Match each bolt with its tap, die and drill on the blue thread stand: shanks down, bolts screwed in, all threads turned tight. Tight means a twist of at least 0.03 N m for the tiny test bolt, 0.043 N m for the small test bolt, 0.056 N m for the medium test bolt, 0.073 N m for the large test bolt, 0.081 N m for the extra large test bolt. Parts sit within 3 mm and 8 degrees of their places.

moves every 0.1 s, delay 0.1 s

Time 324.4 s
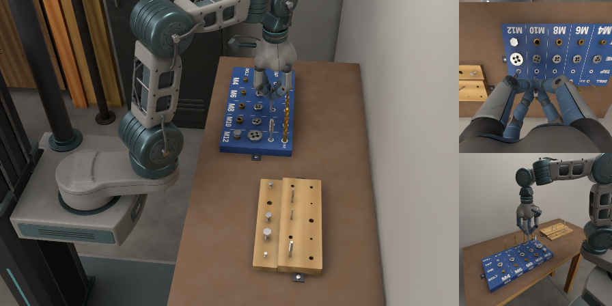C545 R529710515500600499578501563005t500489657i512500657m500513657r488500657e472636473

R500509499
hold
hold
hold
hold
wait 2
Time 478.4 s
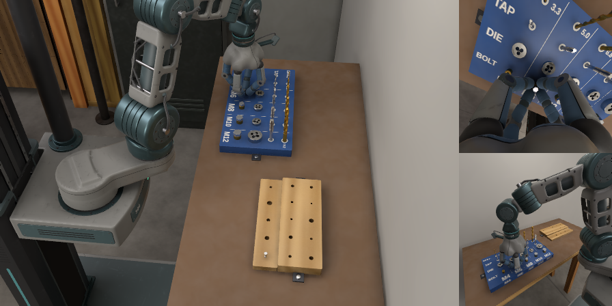C545 R511734547500600500470500404013t500483657i517500657m500516657r484500657e470638496

R500500499500445500500
R500500499500443500500
R500499500500443500500
R500499500500443500500
R500500500500443500500i501500500m500501500r499500500
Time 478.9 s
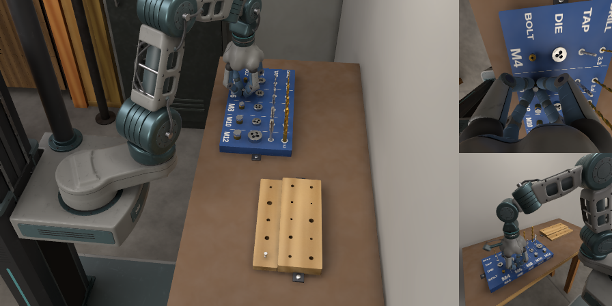C545 R511733547500600500556500417013t500483657i517500657m500516657r484500657e472639494

R500500500500443500500
R500500500500443500500
R500500500500442500500r499500500
R500500500500443500500t500499500m500501500
R500500500500443500500r499500500
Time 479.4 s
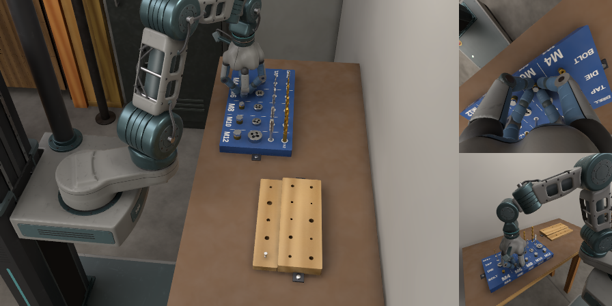C545 R511733547500600500598500517014t500483657i518500657m500517657r483500657e474640493

R500500500500443500500t500499501i501500500m500501501
R500500499500443500500t500499501m500501501
R500499500500443500500
R500500500500443500500m500501500
R500500500500443500500
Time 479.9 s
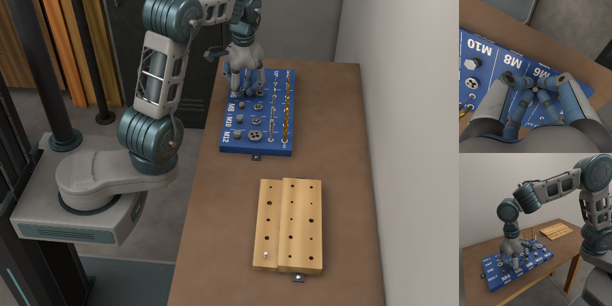C545 R511733547500600500534500594017t500482657i518500657m500518658r482500657e475641491

R500500500500443500500
R500500499500443500500
R500500500500443500500
R500499500500443499500
R500500500500442499500
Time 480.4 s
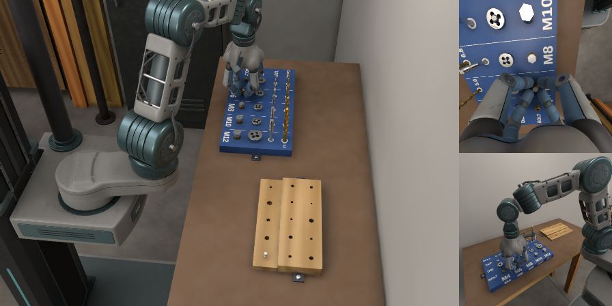C545 R512733547500600500436500577018t500482657i519500657m500519657r482500657e476642490

R499500500500442500500
R500500500500443500500
R500499500500443500500
R500500499500443500500t500505500i495500500m500495500r504500500
R500500500500443500500
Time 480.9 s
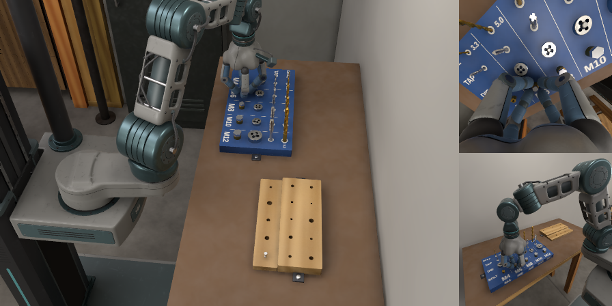C545 R511733547500600500402500483018t500482658i518500657m500519657r482500657e476643489

R500500500500447500500t500505500i495500500m500495500r504500500
R499500500500466500500t500499500i495500500m500495500r505500500
Rt500503498i497500498m500497498r503500498
R500500500t500508496i491500495m500492496r508500496
Rt500512494i486500491m500488492r512500492
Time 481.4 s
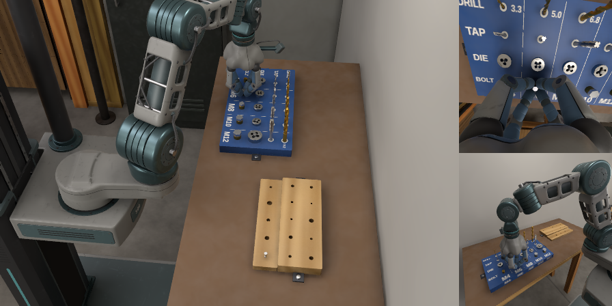C545 R511733547500600500430500429009t500485658i514500658m500513657r486500657e477644489

Ri485500491m500487492r513500492
Ri486500492
R500500500500503500500i487500493r512500494
R500500500500523500500
R500500500500544500500e500501498
R500500500500555500500
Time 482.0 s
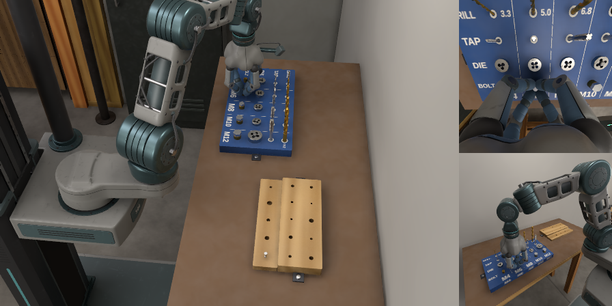C545 R512733547500600500416500447006t500487657i512500656m500512656r488500656e477644489

R500501499500557500500
R500501500500558500500
R499501500500558500500
R499501500500557500500
R500501500500557500500
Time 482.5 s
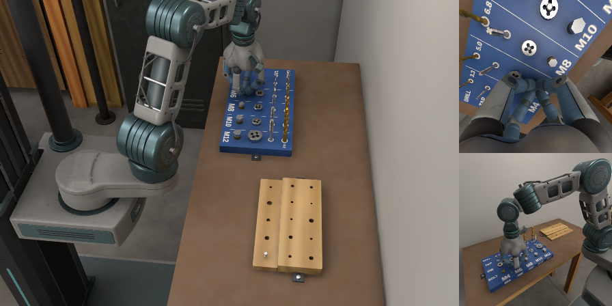C545 R512733547500600500411500546006t500487657i512500656m500512656r488500656e476643489

R500501499500557501500
R500501499500557501500
R500501500500558500500
R499501500500558500500
R500501500500557500500
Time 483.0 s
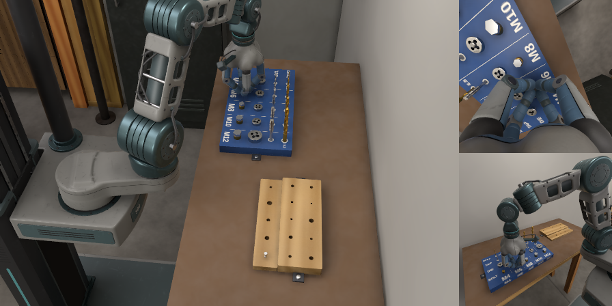C545 R512733547501600500496500600006t500487657i512500656m500513656r488500656e475642490

R500501500500557501500
R500501500500557501500
R499501500500557500500
R499501499500558500500
R500501499500558500500
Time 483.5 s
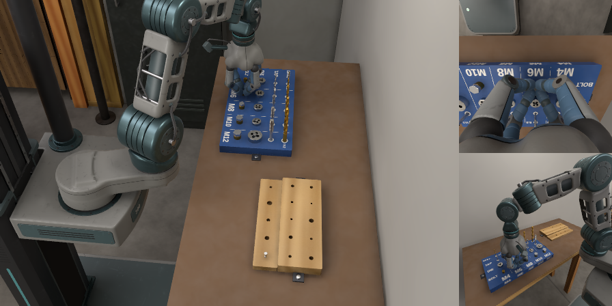C545 R511733547500600500584500554006t500488656i512500656m500513656r488500656e474641492

R500501500500557500500e500500501
R500502500500557500500
R500501499500557500500
R500501500500558500500
R500501500500558500500
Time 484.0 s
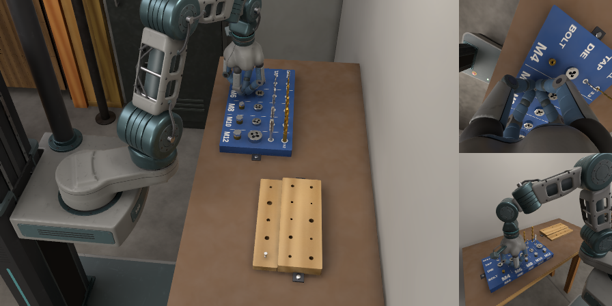C545 R512733547500600500589500454006t500488656i512500656m500513656r488500656e473640493

R499502499501557500500
R499502500500557500500
R500502500500557500500
R500502500500557500500
R499502499500554500500t500506497i491499496m500490495r509499495
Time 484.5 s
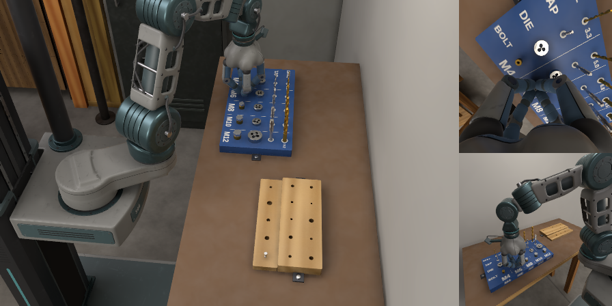C545 R512733547500600500515500401006t500488656i512500656m500513656r488500656e471639495

R499502499500535500500t500502499i497500498m500497498r503500498
Rt500499500i501500500m500501500r499500500
Rt500497500i503500500m500503500r497500500
R500502500m500503500r497500500
hold
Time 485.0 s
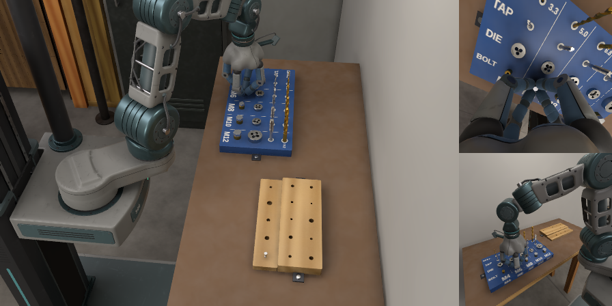C545 R511733547500600500464501407011t500485657i515500656m500515656r486500656e470638496

R500500500500496500500t500499500m500501500
R500499500500477500500
R500499500500455500500i500500499
R500499500500445500500
R500499499500443500500
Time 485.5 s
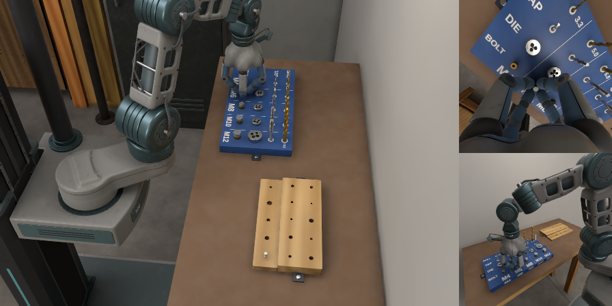C545 R511733547500600500507500400014t500484657i516500656m500516656r484500656e471639495

R500499500500443500500
R500499500500443500500
R500499500500443500500t500499500i501500501m500501501r498500501
R500499499500443500500t500498501i502500502m500502501
R501499499500443500500r498500501
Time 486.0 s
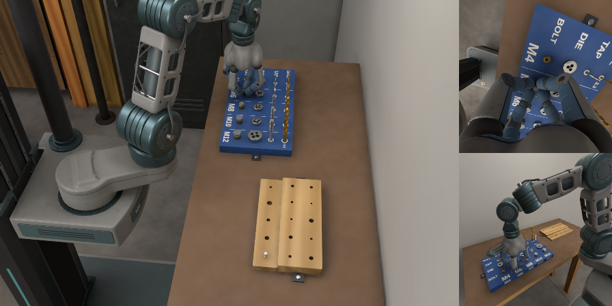C545 R511733547500600500590500456015t500483657i517500656m500517657r484500656e472639493

R500499500500443500500r498500501
R500499501500443500500i501500500
R500499500500443500500m500501500
R500499499500443500500
R500499500500443500500
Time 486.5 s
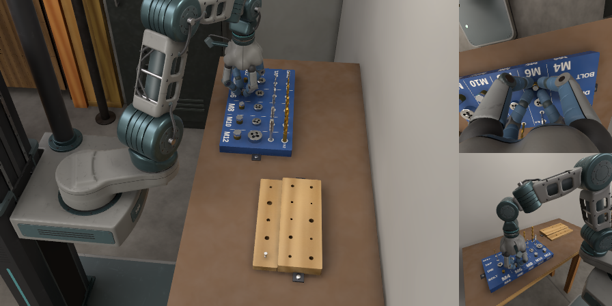C545 R511732547500600500583500556017t500482658i519500657m500518657r482500657e474640492

R500499500500443500500
R500499500500442500500
R500499500500443500500
R499499500500443500500
R500499500500443499500
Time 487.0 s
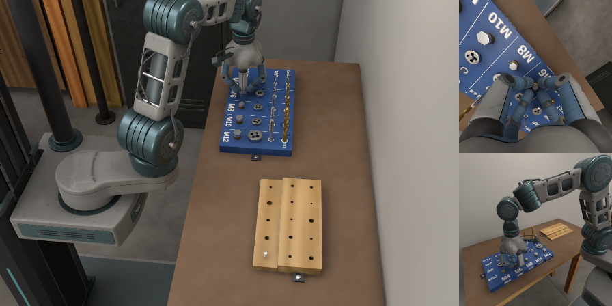C545 R511732547500600500493500600018t500482658i519500657m500519657r482500657e475641490

R500499500500443499500
R500499500500443500500
R500499500500443500500
R500499500500443500500
R500499499500443500500t500505500i495500500m500495500r505500500
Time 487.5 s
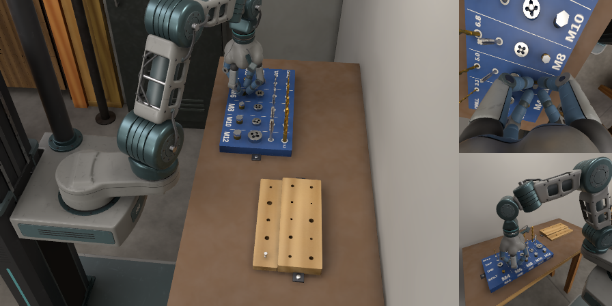C545 R511731547500600500410500544018t500482658i519500657m500519657r482500657e476642489

R500499500500442500500
R500499500500446499500t500506500i495500500r505500500
R500499500500466500500t500506500i495500500m500495500r505500500
R500500499500488500500t500506500i495500500m500495500r505500500
Rt500506499i495500500m500495500r505500500
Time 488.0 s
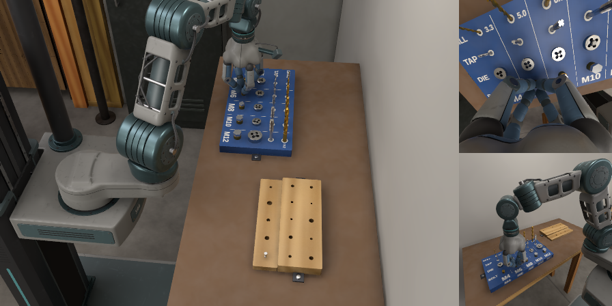C545 R511731547500600500407500464005t500489658i513500658m500513657r487500658e476643489

Rt500502499i494500500m500495500r506500500
R500500500500500500500i493500499m500494499r507500499
Rt500507496i492500495m500493496r508500495
R500501500t500509496i491500494m500491494r510500493
R500505500t500510496i490500494m500490494r511500493
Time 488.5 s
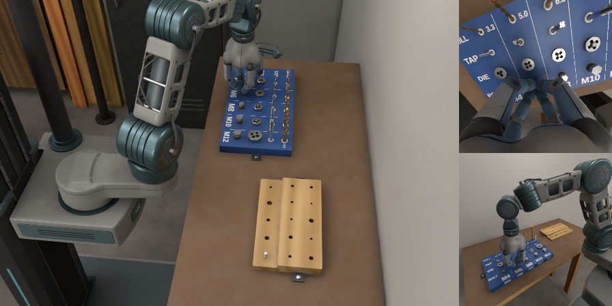C545 R511731547500600500407500463002t500490658i511500659m500511659r489500659e476643488

R500508500m500491495
R499511499r510500495
R499514499500504500500
R499515499499523501500t500508496
R499515500499543502500e504505503
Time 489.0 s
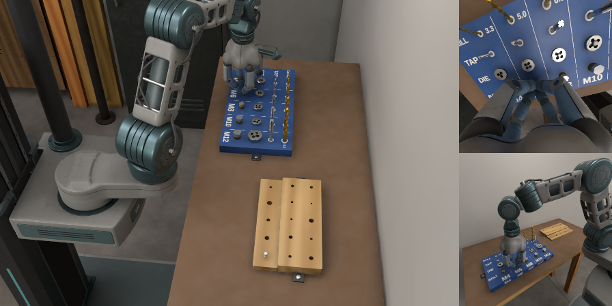C545 R512731547501600502405502469000t500491658i510500658m500510657r489500658e476643488

R499514500499553502500
R499514499499555501500
R499514500499556501500
R499514500499556502500
R499514500499556502500
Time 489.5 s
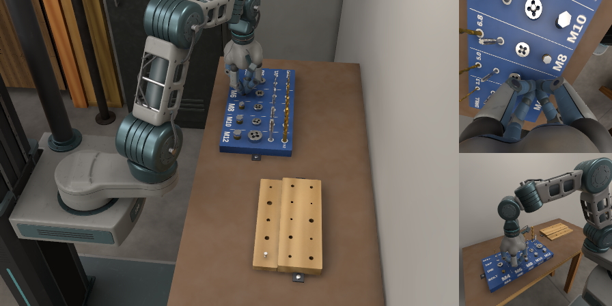C545 R512732547501600501420500560000t500491658i510500658m500510657r489500658e476643488

R499514500499556502500
R499514500499556501500
R499514500499556501500
R499514500500556501500
R500514500500556501500
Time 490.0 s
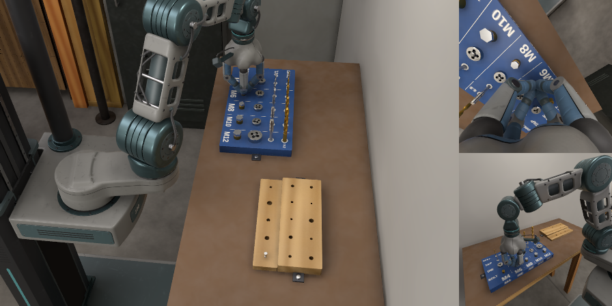C545 R512732547501600501509499600000t500491658i510500658m500510657r489500658e475642490

R500514500499556501500
R500514500499556502500
R500514500500556501500
R500514500500556501500
R500514500499557501500
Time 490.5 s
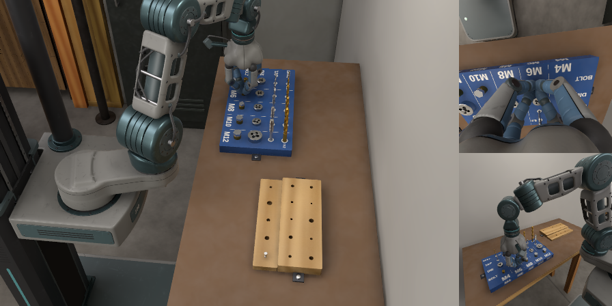C545 R511732547501600501589499545000t500491658i510500658m500510657r489500658e474640491

R500514500499557501500
R500514500499556501500
R500514500500556501500
R501514500500557501500e502502504
R501514500499557501500
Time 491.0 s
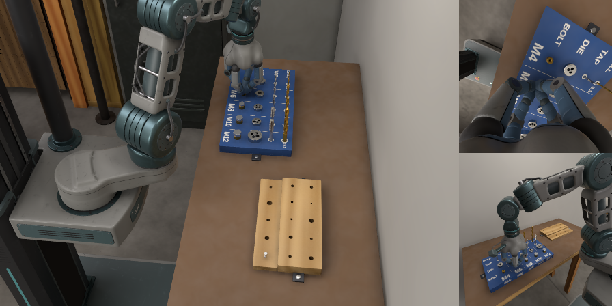C545 R511732547501600501585500448000t500492658i510500658m500510657r490500658e473639493

R501514499499556501500
R500513499499556501500
R500514498499557501500
R500514498499553501500
R500514498499534501500
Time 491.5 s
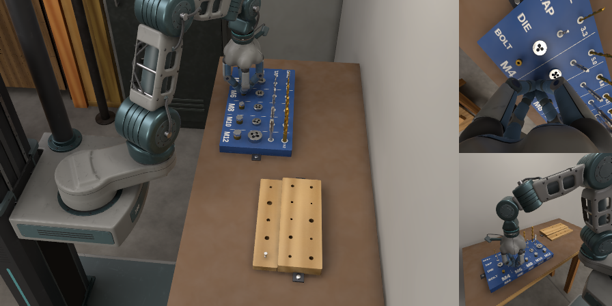C545 R511732548501600501501501400000t500492658i511500658m500510657r489500658e471639494

R500514498499514501500
hold
hold
R499505498t500506497i492500496m500494497r508500496
R499499498t500502499i497500499m500498499r503500499
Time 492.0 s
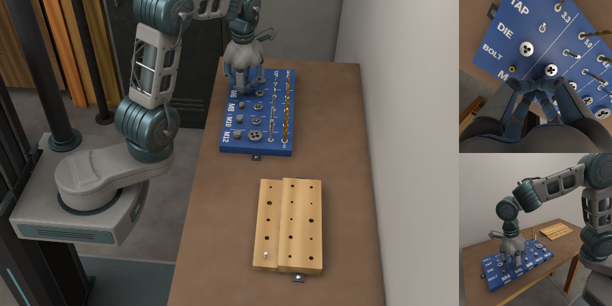C545 R512732548501600501481501402000t500491658i512500658m500510657r489500658e470639495

R500498498t500499500i501500500m500501500r499500500
Rt500492499i506500499m500507500r493500499
Rt500491499i507500499m500507500r493500499
Ri505500499
hold
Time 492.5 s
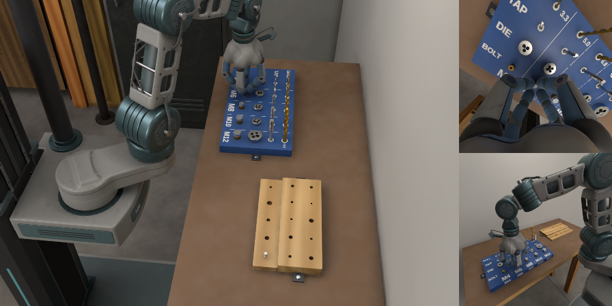C545 R512731547500600500480500402014t500483658i517500658m500516657r483500658e470638495

R500498500t500499500r499500500
R500492499500499500500
R500484495500497500500
R501481480500492500500
R502482465500487500500
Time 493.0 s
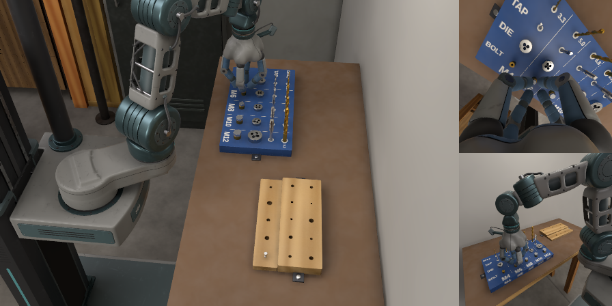C545 R512726545500600500484500401018t500481658i519500658m500518657r481500658e469638493

R503486456500484500500
R504492454500482501500
R504496457500481501500
R503498459500481500500
R502499462500481500500
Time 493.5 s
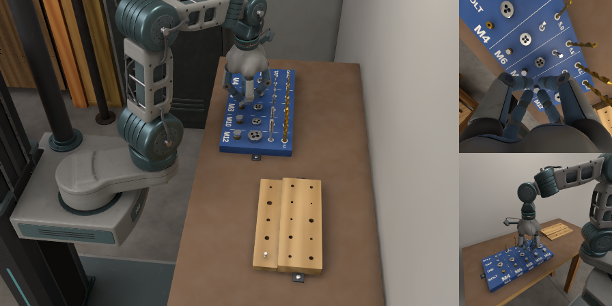C545 R514721523500600501515500401018t500481658i519500658m500518657r481500658e465635476

R502499463499481500500
R503500465499481500500
R503500466499481500500e496500477
R503500467500481500500
R503500467500481501500
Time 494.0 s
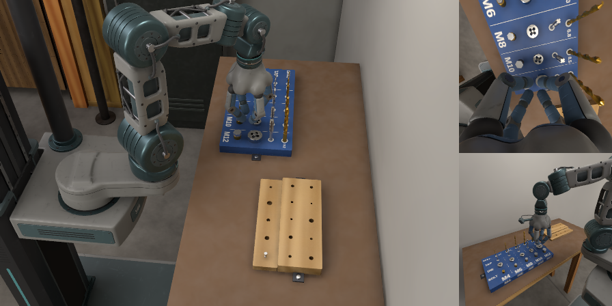C545 R515721504501600500548500413018t500481658i519500658m500518657r481500658e461634462

R502501468500481501500
R502501469499481500500
R502501469499481500500
R503501470500481500500
R503501470500481500500
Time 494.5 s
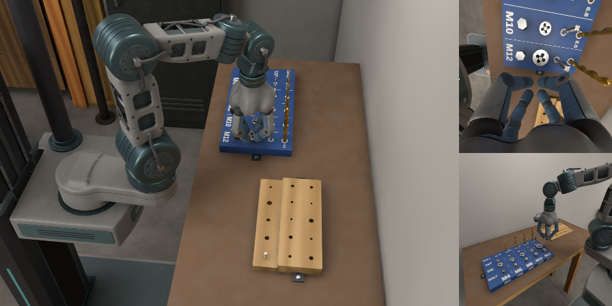C545 R516721487500600500576500435018t500481658i519500658m500518657r481500658e457634453

R502501470500481500500
R502501470500481500500
R502501469500481500500
R502501469499481500500
R502502470499481500500
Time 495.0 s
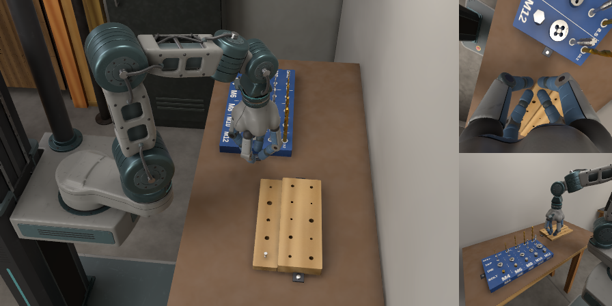C545 R518722471500600501594500465018t500481658i519500658m500518657r481500658e454634445

R503502470500481500500
R503502468500481500500
R502502467499481500500
R502502468499481500500
R503502467500481500500
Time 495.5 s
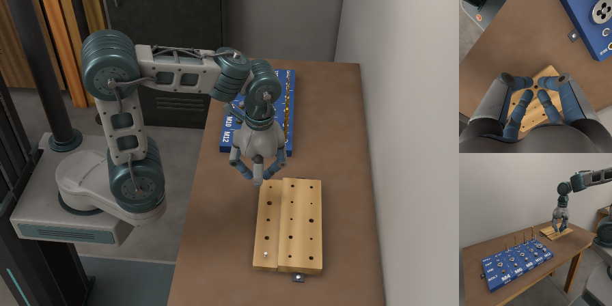C545 R519723454500600500600500499018t500481658i519500658m500518657r481500658e452634439

R503503465500482500500
R503503464500481500500
R503503464499481499500
R503505462499481499500
R503506459500481500500
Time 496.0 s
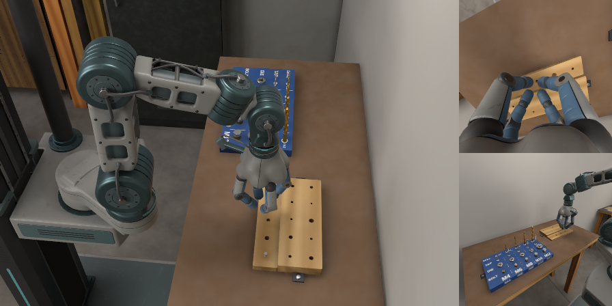C545 R521724435500600500594500533018t500481658i519500658m500518657r481500658e453634434

R503508455500481500500
R503512454499482500500
R502518462499485500500
R502522474499489500500
R501521487500494499500
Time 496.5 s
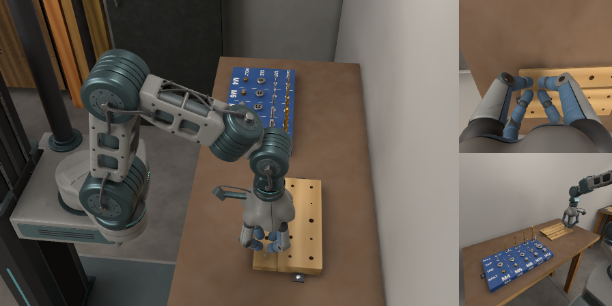C545 R522731414499600500579500561018t500481658i519500658m500518657r481500658e457636426

R500517496
R500509500
hold
hold
hold
hold
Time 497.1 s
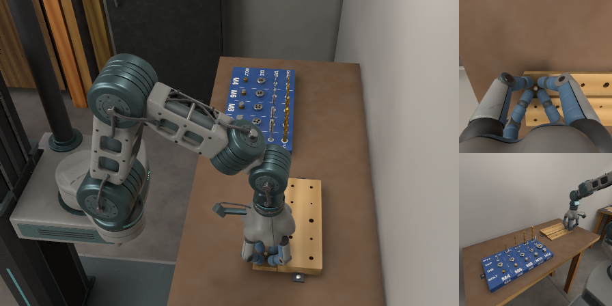C545 R522737412500600500577499563018t500481658i519500658m500518657r481500658e460637424

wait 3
R499500501t500505500i495500500m500496501r505500500
hold
Rt500505500i494500500m500495500r506500500
Rt500505500i494500500m500494500r506500500
Rt500505500i494500500m500494500r506500500
